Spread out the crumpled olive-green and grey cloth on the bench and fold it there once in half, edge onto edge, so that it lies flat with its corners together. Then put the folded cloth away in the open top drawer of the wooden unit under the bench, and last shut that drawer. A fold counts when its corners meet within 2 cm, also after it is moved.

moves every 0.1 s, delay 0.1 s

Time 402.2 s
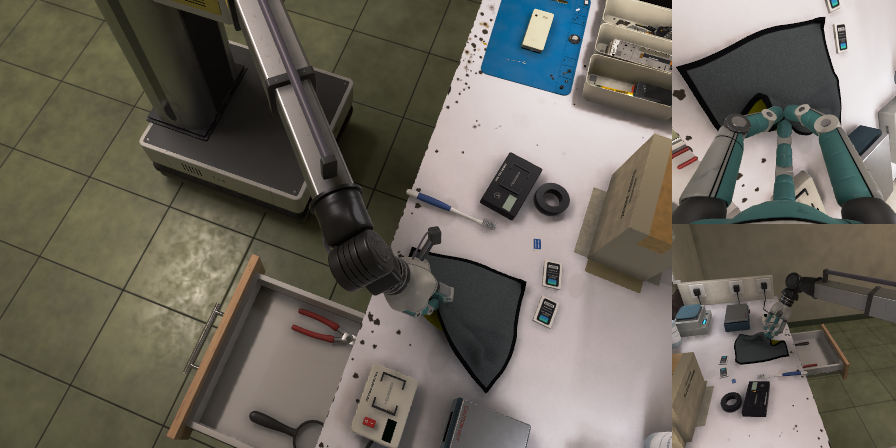C567 R547729306558582498528478407003t500491647i509504648m492505648e504678332

R492501491479501507500
R491501490478501510500
R490500490479501513500
R492501490481501516500
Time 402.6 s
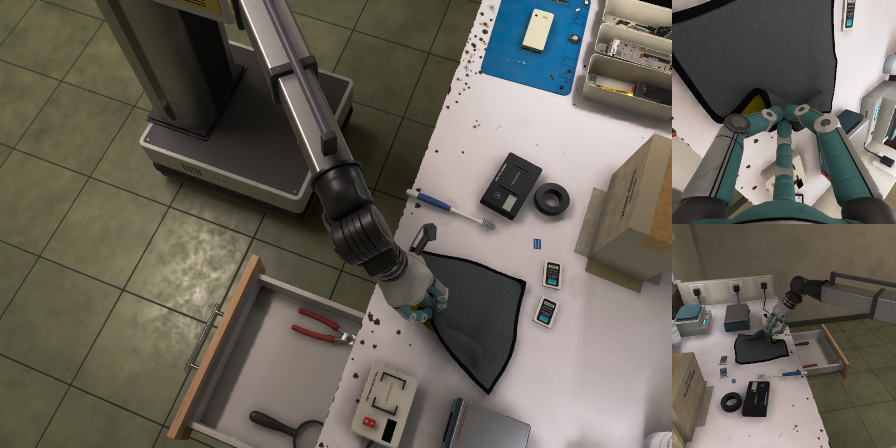C567 R544729302550583474530456415003t500491647i509504648m492505648e504678342

R492500490483501518500
R492502489486501520500
R492502488489500522500
R492505487494500524500
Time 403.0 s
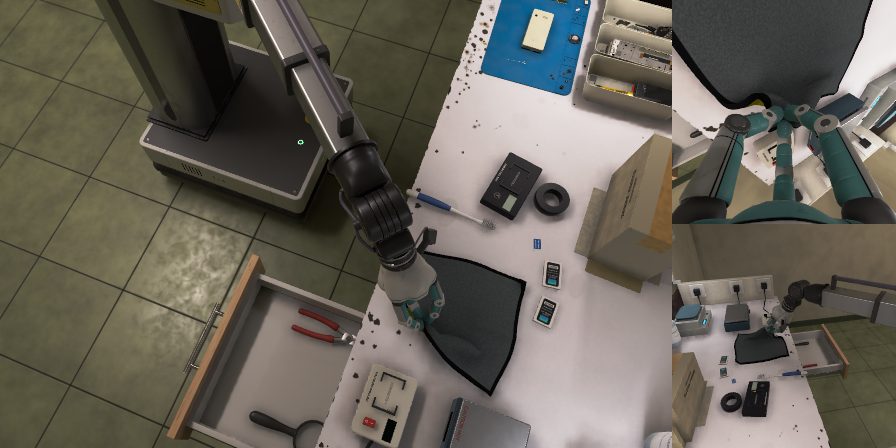C567 R539730297526584452544445428002t500491647i508504648m492505648e514678349

R492507486499500524500
R491508485505499524500
R492507485508499523500
R493505487508499518500
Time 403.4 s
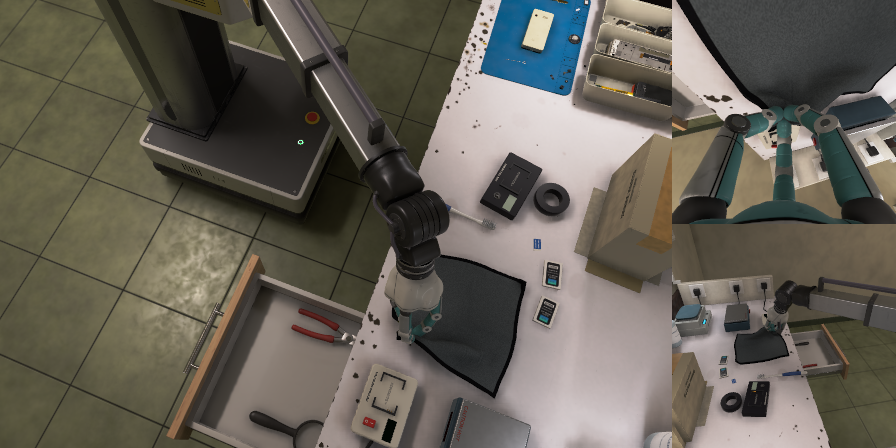C567 R536732292502587451558460430002t500491647i508503648m492505648e523678344

R495503491506499512500
R497502495504500506500
R499501498502500503500
hold
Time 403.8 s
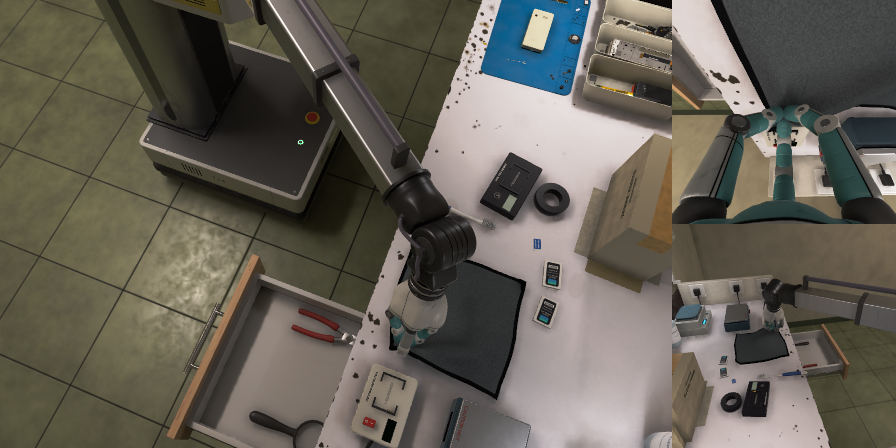C567 R533734288486590459565478428002t500491647i508503648m492505648e530678335

hold
hold
R501496504496500501500
R503492508492500503500
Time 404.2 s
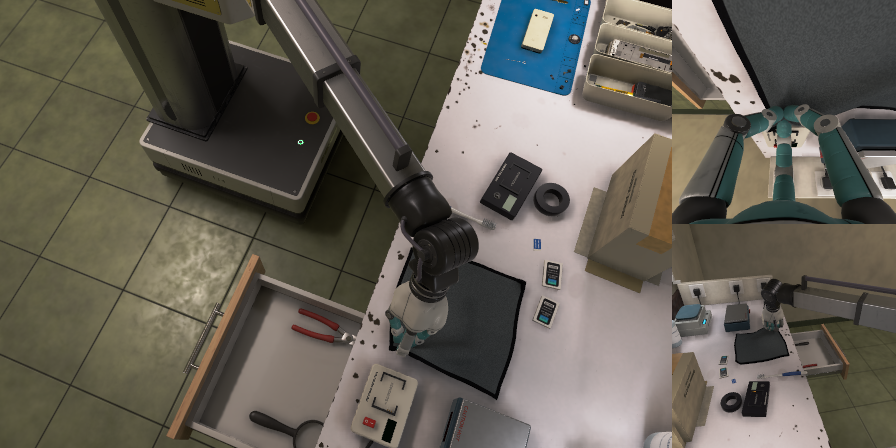C567 R533734288485590460565479428002t500491647i508503648m492505648e531678335

R505486515487500505500
R507483520485500505500
R508482527486500505500
R510484531488500505500
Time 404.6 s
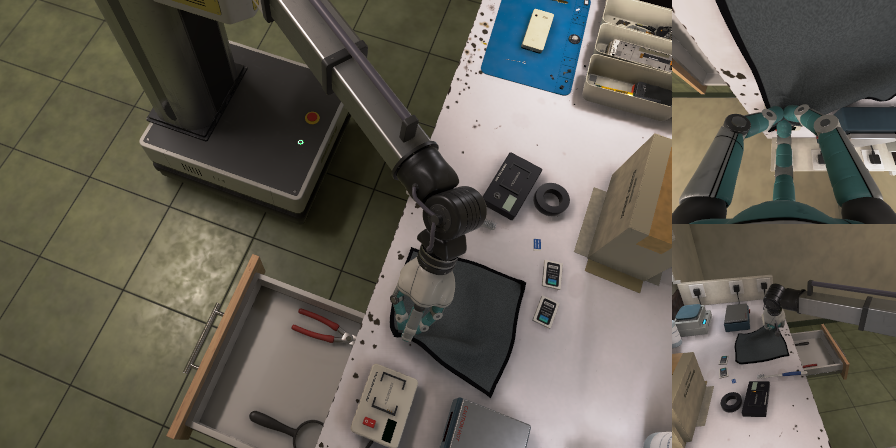C567 R535728294480581445567470432002t500491647i508503648m492505648e534678347

R512490533493500503500
R513497535
R512505534503500499500
R511510532507500497500
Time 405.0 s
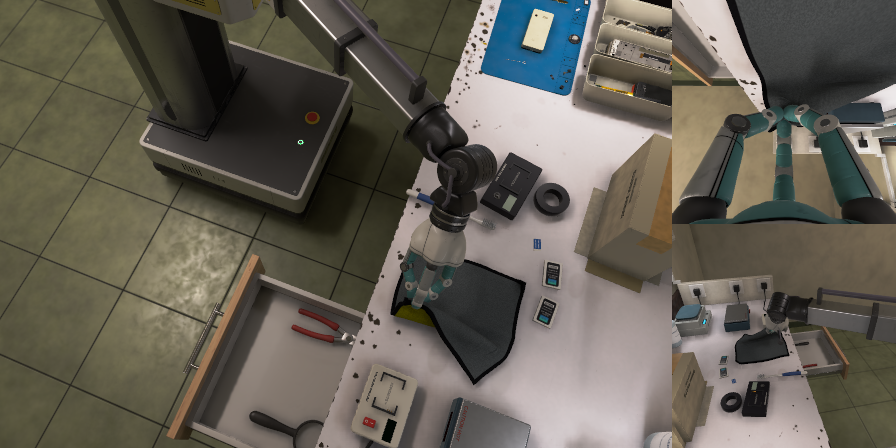C567 R540725309477576439568467434002t500491647i508503648m492505648e539678367

R508511525508500497500
R506509517507500498500
R504505509504500499500
R502502503502500499500
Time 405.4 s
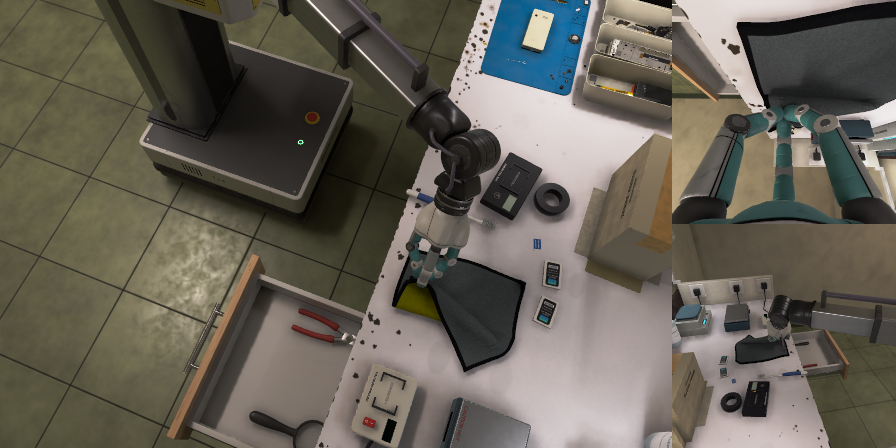C567 R543728317480582446567471431002t500491647i508503648m492505648e540678370

hold
hold
hold
R501502504502500499500
R502505508504500498500
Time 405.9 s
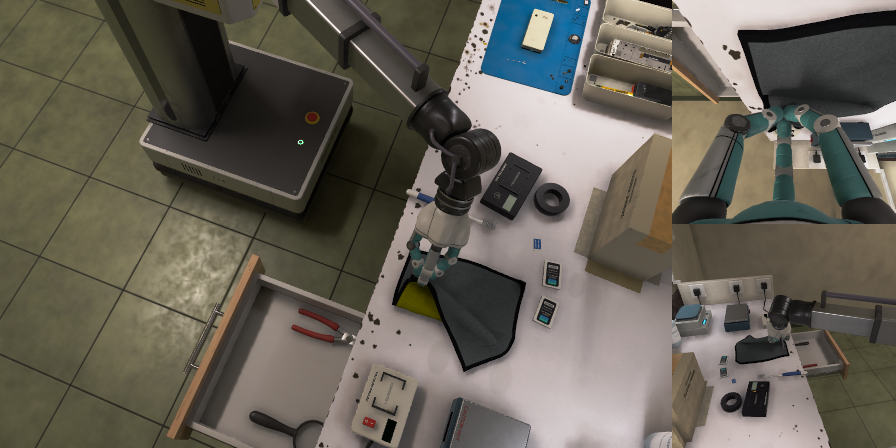C567 R543729317480582446567471431002t500491647i508503648m492505648e540678370

R503507512506500498500
R503509513508500497500
R503509511509500497500
R502509509509500497500
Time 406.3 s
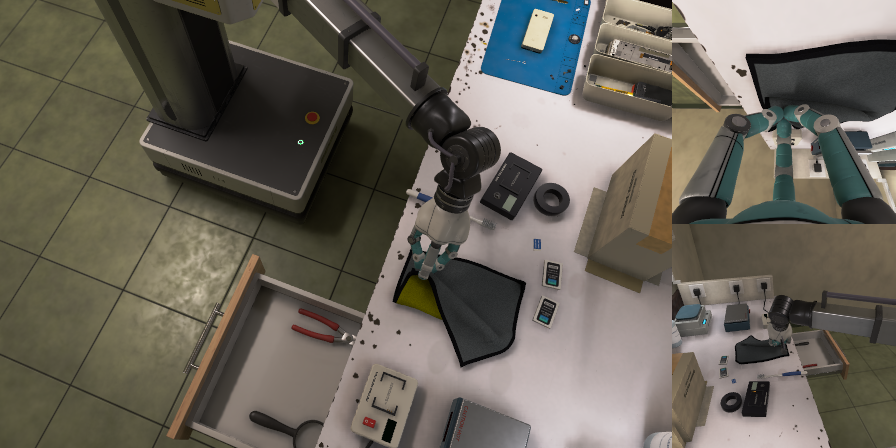C567 R544731322483586453566475429002t500491647i508503648m492505648e540678371

R501507506508500497500
R500505504506500498500
hold
hold
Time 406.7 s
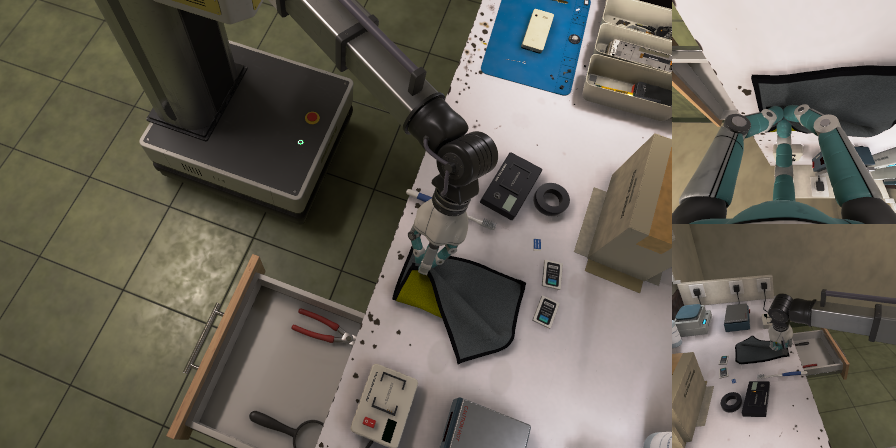C567 R545734325486592462565480427002t500491647i508503648m492505648e539678368

R500500500500500499500
hold
hold
R497500502500497501500
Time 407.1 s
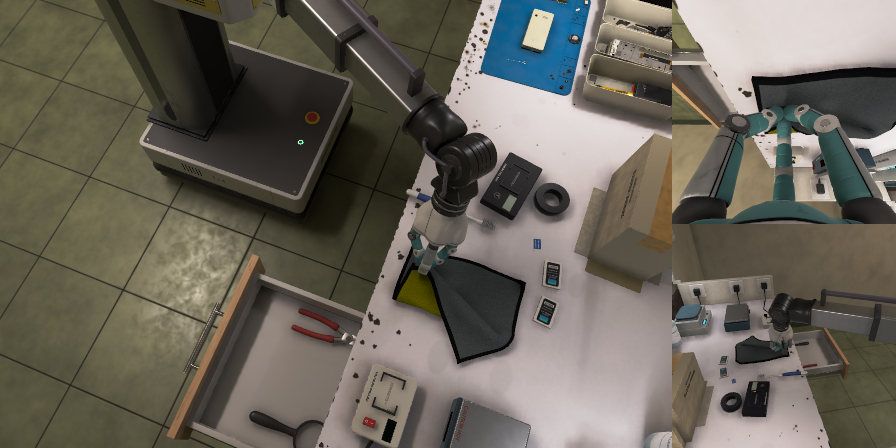C567 R545735325487592463565480427002t500491647i508503648m492505648e538678368

R495499503500495503500
R493499504500493503500
R494499504500494503500
R495500503500496502500
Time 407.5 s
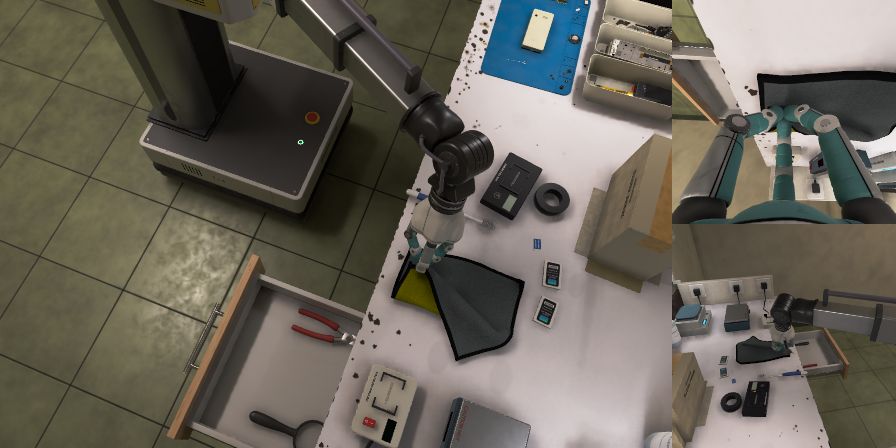C567 R543734326486592462570482431002t500491647i508503648m492505648e537678370

hold
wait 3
Rt500526483i468483472m533481471
Rt500510491i484492486m517490485
Rt500490498i506505497m494503497
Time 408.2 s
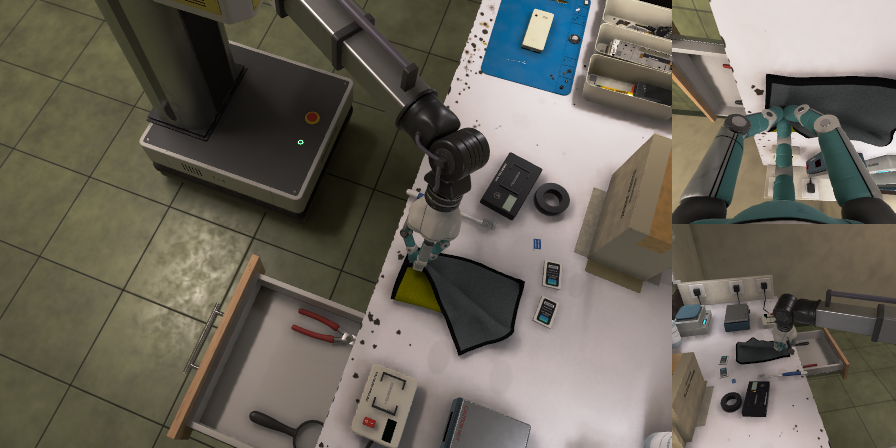C567 R542735327486591462572483433003t500490647i508503647m492505648e536678371

Rt500482500i516511499m484509499
Rt500481501i518512500m482511500
Rt500488501i514508501
Rt500497500i505503500m494503500
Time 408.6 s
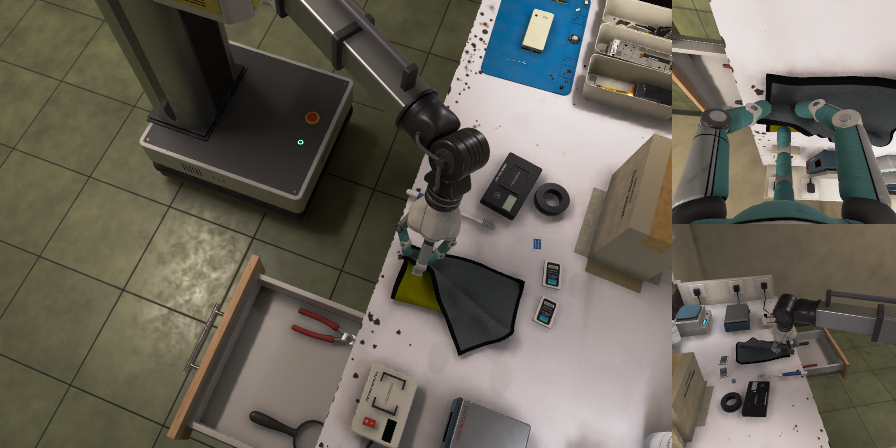C567 R542735327486591462572483433037t500472646i523513646m478513646e536678371

Rm499500500
R500497500498500501500
R501492501492500503500
R505487497488501504500
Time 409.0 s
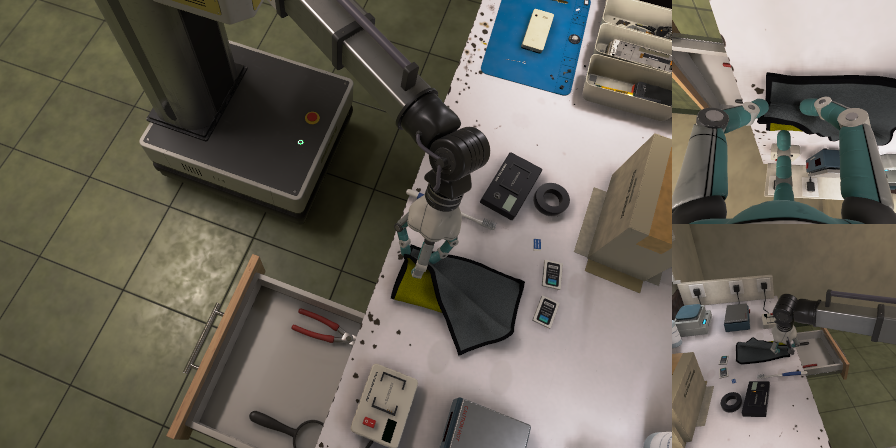C567 R542734326485590460573483433042t500471647i525515646m475514646e536678371

R510484488485502504500
R517485475487503503500
R522489463490504501500
R525494454494505499500t500505499i495497499m505497499
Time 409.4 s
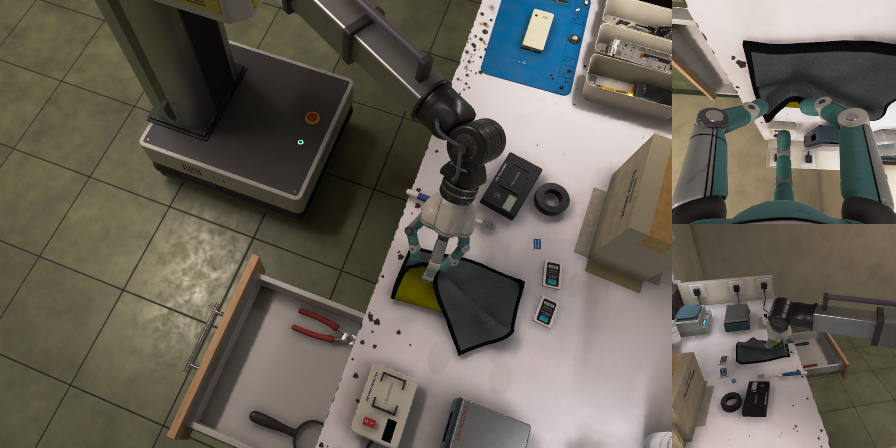C567 R547728320480581445571474435042t500471647i525515646m475514646e542678375

R524499451497505497500t500509497i490494497m510494496
R521503451501504496500t500499501i500500501m500501501
R517507452504504495500t500496501
R513507457505503495500
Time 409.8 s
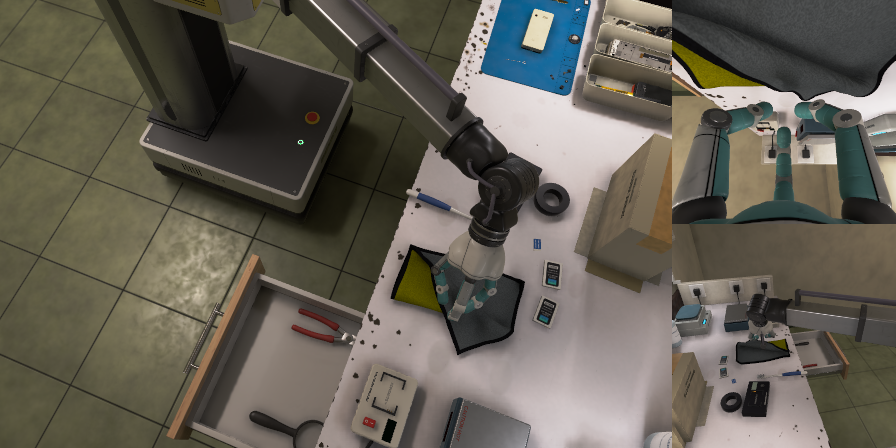C567 R557728298479581446565470430036t500473646i522513646m478513646e554678352

R510506468505502496500
R506504480
R503502491502500499500m499500500
R501500498
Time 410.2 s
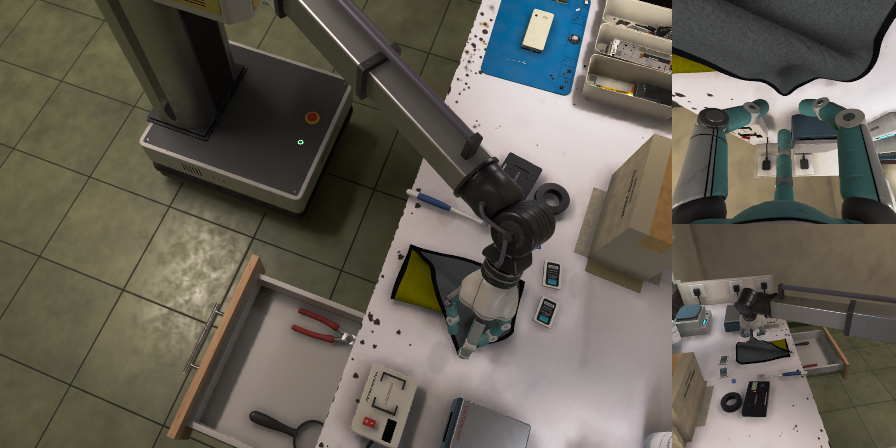C567 R560730288481584450563471428040t500472646i524514647m476514647e557678340

hold
hold
R500503500503500499500t500501500i499499500m502499500
R501507499507500497500t500502500i497498499m503498499
R501511498511500495500t500507498i490494496m510494496
